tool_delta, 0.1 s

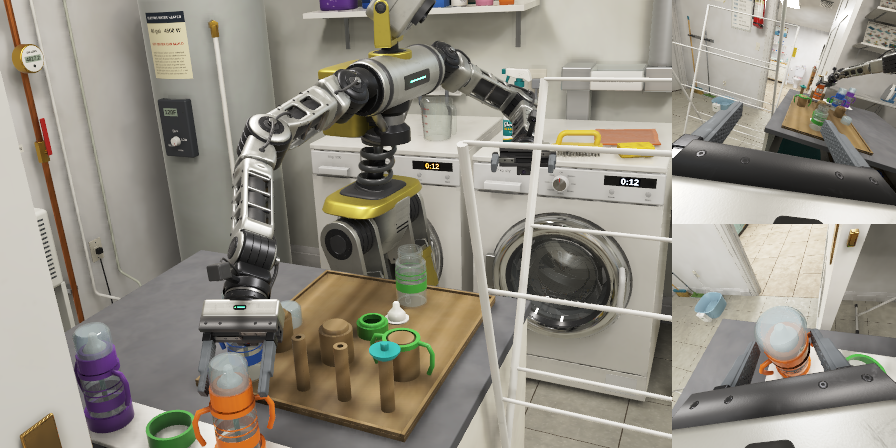R -179 529 804, -10 58 -81, -99 -1 12, 72. L 376 459 1480, -29 1 -96, -96 0 29, 110. Base. Camera 655, -3 36 93, 100 8 0

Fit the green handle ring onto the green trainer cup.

R508497493501499501500 L500500500500500500500 B500500500
